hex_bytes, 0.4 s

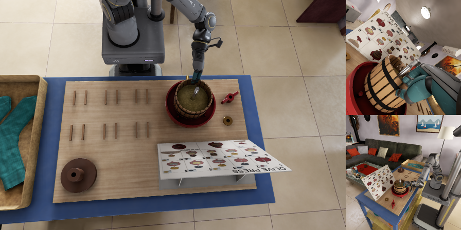R 151 725 386, -8 92 -38, -16 -39 -91, 1, tips 12 32 103, 18 44 105, 4 46 106. Base. Camera 1692, 8 95 31, 100 -9 0

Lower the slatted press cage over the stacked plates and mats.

8067E5834800800800F857B26578F581E9398BD8068E7883800800800
